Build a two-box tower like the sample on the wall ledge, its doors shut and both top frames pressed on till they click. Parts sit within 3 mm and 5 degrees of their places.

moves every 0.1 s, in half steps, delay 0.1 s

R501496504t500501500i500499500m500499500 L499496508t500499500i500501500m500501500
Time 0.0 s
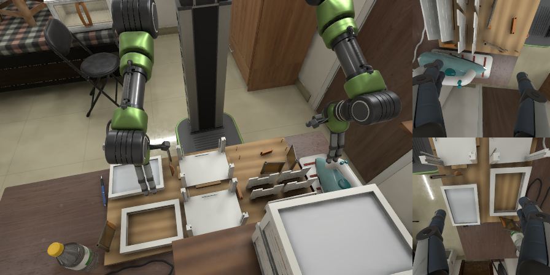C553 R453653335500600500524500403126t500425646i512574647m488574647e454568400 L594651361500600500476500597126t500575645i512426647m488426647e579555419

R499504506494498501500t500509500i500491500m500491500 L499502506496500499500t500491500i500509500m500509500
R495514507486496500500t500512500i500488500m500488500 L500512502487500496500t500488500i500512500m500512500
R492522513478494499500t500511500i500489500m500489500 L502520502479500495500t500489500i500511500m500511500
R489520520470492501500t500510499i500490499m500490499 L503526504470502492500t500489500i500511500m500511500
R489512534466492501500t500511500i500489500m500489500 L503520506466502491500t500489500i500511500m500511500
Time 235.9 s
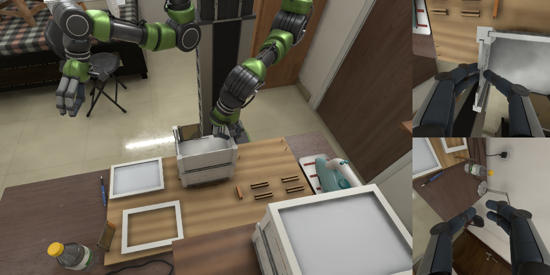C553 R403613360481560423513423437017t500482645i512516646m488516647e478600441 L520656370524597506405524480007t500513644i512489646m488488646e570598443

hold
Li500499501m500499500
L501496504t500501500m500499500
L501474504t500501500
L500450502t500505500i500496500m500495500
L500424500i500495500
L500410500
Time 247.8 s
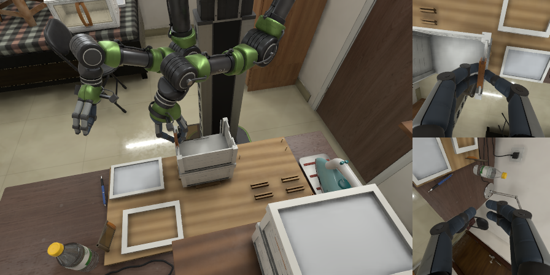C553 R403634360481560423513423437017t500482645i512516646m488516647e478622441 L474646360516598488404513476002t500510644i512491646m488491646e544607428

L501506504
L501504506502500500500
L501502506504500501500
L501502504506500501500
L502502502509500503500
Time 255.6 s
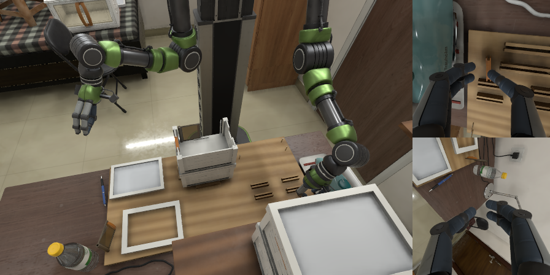C553 R404634360481560423513423437017t500482645i512516646m488516647e478622441 L593693332514599496403513479022t500520645i512481647m488481647e589611419

L489498508506508501500
hold
hold
hold
hold
hold
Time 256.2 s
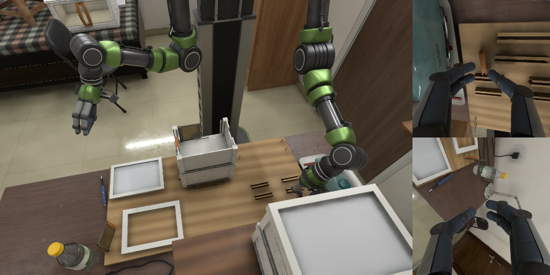C553 R404634360481560423513423437017t500482645i512516646m488516647e478622441 L589693334513599501401513489022t500520645i512481647m488481647e588610417

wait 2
L501516504500500502500
L499532504
L501538504
L500532502
L500518502
hold
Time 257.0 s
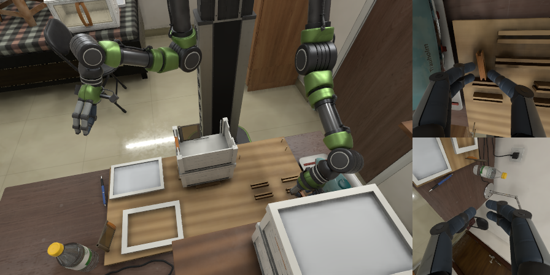C553 R404634360481560423513423437017t500482645i512516646m488516647e478622441 L589699334512599502401512489022t500520645i512481647m488481647e589609415

hold
Lt500496500i500504500m500504500
Li500505500m500505500
Lt500496500i500505500m500505500
Lt500496500i500505500m500505500
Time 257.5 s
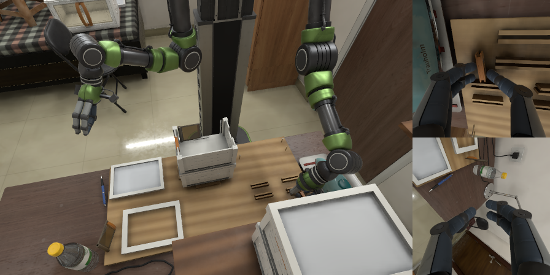C553 R404634360481560422513423437017t500482645i512516646m488516647e478622441 L589700334512599501401512489017t500518645i512484647m488483647e589609414

Lt500496500i500505500m500505500
Lt500496500i500505500m500505500
Lt500495500i500506500m500505500
Lt500494498i500505498m500505498
Lt500481490i500515493m500515493
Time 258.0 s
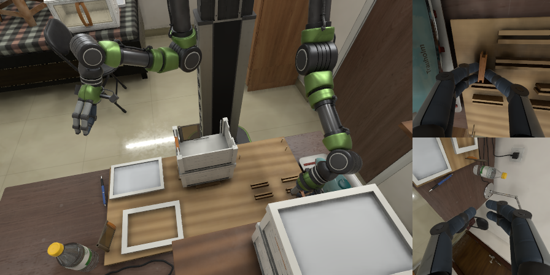C553 R404634360481560423513423437017t500482645i512516646m488516647e478622441 L589700334512599501401512489007t500514646i512489647m488489647e589609414

Lt500470480i500524486m500524486
Lt500467477i500527484m500527484
Lt500469479
Lt500471481m500528484
Li500527484
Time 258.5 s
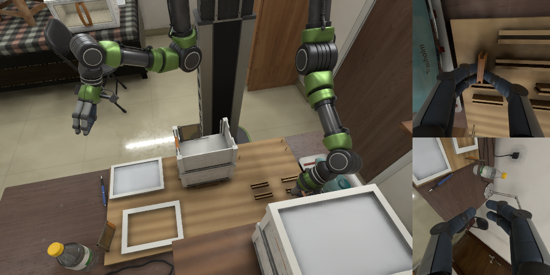C553 R404634360481560423513423437017t500482645i512516646m488516647e478622441 L589700334512599502401512489002t500509643i512491646m488490646e589609414

hold
hold
L499474504
L495446509500500502500
L491414522
L489396536
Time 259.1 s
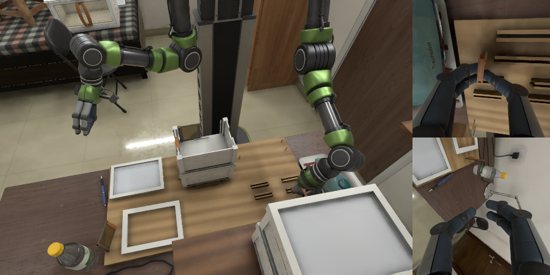C553 R404634360481560423513423437017t500482645i512516646m488516647e478622441 L588694335511599501401511489002t500510643i512491646m488490646e588610417

L487388549
L483390557
L467396562500500498500
L448406559501500494500
L422422548499498492500
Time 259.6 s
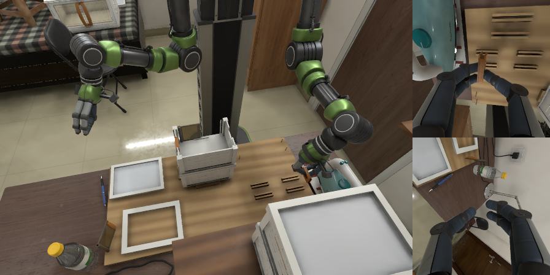C553 R404634360481560422513423437017t500482645i512516646m488516647e478622441 L584670345512599501401512489002t500510643i512491646m488490646e586617432

L402436535498496490500
L387450530496496490500
L383458526495496493500
L384462532493494495500
L386462536493494497500t500472482m500529483
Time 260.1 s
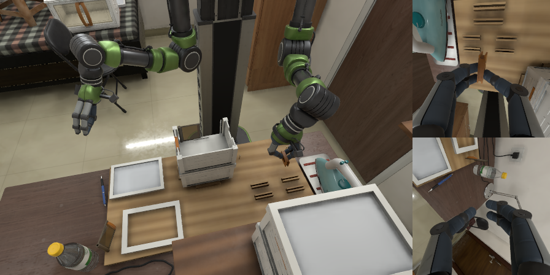C553 R403634360481560423513423437017t500482645i512516646m488516647e478622441 L561658353519598498403518486002t500510643i512491646m488490646e579619439

L387460542492494501500
L390460547492496503500
L393460553490496504500
L395462557493496505500
L405464555493496507500
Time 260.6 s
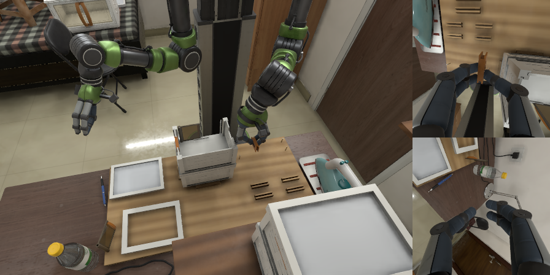C553 R403634360481560423513423437017t500482645i512516646m488516647e478622441 L536649362519598493404518481002t500510643i512491646m488490646e575620444

L419468553493496507500
L440474544495496507500
L458482533
L475488522499500504500
L486492514
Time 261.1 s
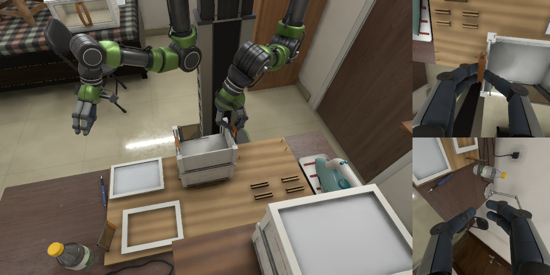C553 R403634360481560423513423437017t500482645i512516646m488516647e478622441 L520643371516598490403513477002t500510643i512491646m488490646e572620447

L493496509
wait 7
Lt500472483i500527484
hold
hold
L503500504502498498500
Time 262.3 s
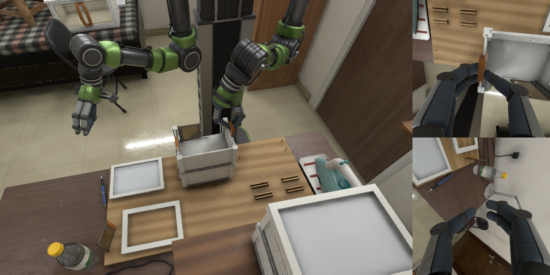C553 R403634360481560423513423437017t500482645i512516646m488516647e478622441 L519643372515598489403512478002t500510643i512491646m488490646e572620448

L501504504506498497500
L500506502507498495500
L500508502509498495500
L502508502509498495500
L501508504507498495500
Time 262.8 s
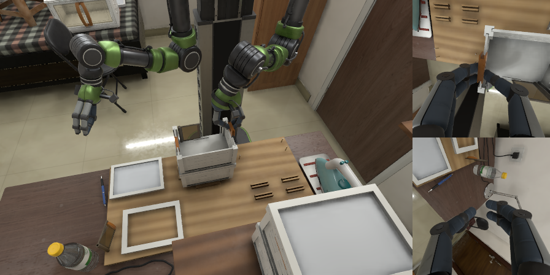C553 R403634360481560423513423437017t500482645i512516646m488516647e478622441 L519644372518598494404516477002t500510643i512491646m488490646e571620446

L503508504
L501510504502498498500
L503512504
L501512504
L501508504
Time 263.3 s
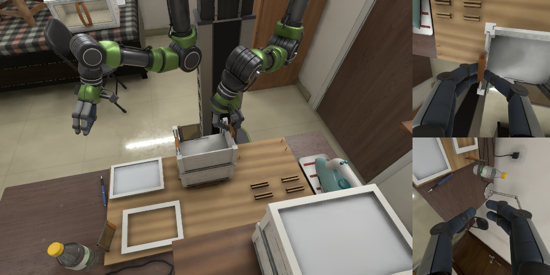C553 R403634360481560423513423437017t500482645i512516646m488516647e478622441 L519647373520598498405519476002t500510643i512491646m488490646e570620445

L501504504502500502500
L501502504504500501500
L503502504506500501500
L502502502509500503500t500473484i500528483m500529482
L502504502512500502500
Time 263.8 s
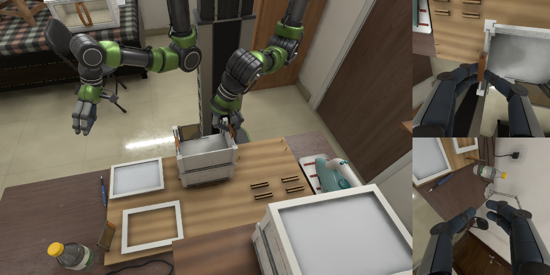C553 R403634360481560423513423437017t500482645i512516646m488516647e478622441 L519648373519598500405519477002t500510643i512491646m488490646e570620445

L502506500515500504500
L502508500513500504500
L502510500510500502500
L502512500506500501500
L502512500
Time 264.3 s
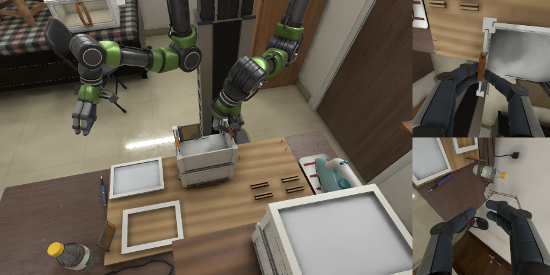C553 R403634360481560423513423437017t500482645i512516646m488516647e478622441 L519650373517598510404519479002t500510643i512491646m488491646e569619441

L502510502
hold
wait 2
L502500502
L502502502
L502504502
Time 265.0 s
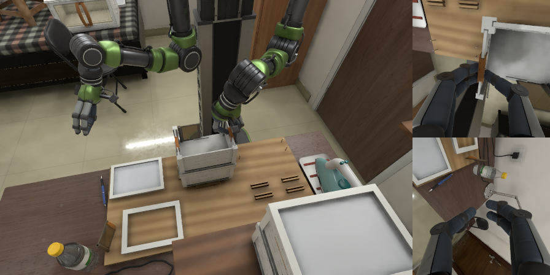C553 R403634360481560423513423437017t500482645i512516646m488516647e478622441 L519652373517598510404519479002t500510643i512491646m488491646e569619441

hold
hold
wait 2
Lt500485494i500515493m500516493
Lt500501500i500501500m500501500
Lt500501500i500499500m500499500
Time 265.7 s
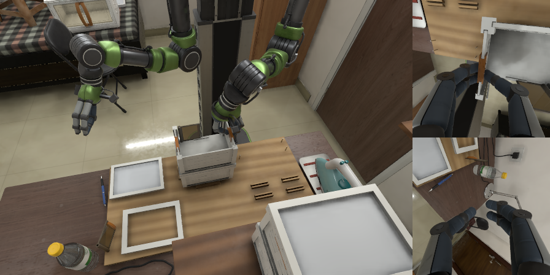C553 R403634360481560423513423437017t500482645i512516646m488516647e478622441 L519652372517598510404519479003t500511644i512491646m488490646e569619441

L503504504t500502500i500497500m500497500
Lt500502500
hold
hold
hold
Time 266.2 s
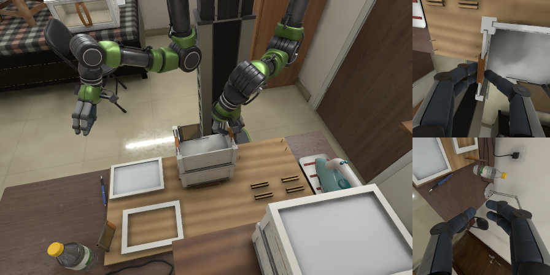C553 R403634360481560423513423437017t500482645i512516646m488516647e478622441 L519652372517598510404519479010t500514644i512488646m488487646e569619441

L499486506t500502500i500498500m500498500
L496464511
L486440526498502502500i500496500m500497500
L471424551496502503500t500502501i500496500m500497500
L463418573495502505500t500502501m500497500
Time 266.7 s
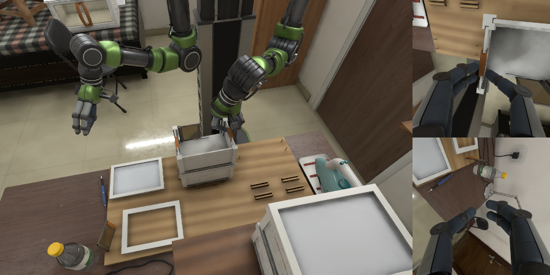C553 R403634360481560423513423437017t500482645i512516646m488516647e478622441 L518647374517598510404519479013t500516644i512486646m488485646e569619441

L461416587495502505500t500502501i500498500
L466416594495502507500
L473418597495500507500i500499500
L479420600495500509500t500501500
L486422603497500509500
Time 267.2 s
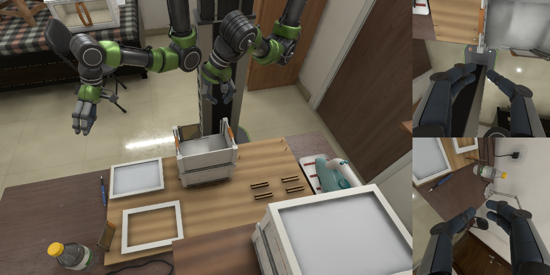C553 R403634360481560422513423437017t500482645i512516646m488516647e478622441 L510629392513599505403514479018t500518645i512483646m488482646e567620446

L498422604498498510500
L512422601498496512500
L535436569498488510500
L565458514497478505500
L585480463496468499500
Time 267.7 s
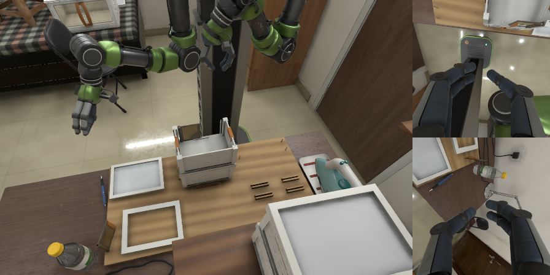C553 R403634360481560422513423437017t500482645i512516646m488516647e478622441 L509612413505600502403505476019t500519645i512482646m488482646e568620452

L597498430495464495500
L599508422495464495500
L604512423497466492500
L608512429497466492500
L612512438496466490500
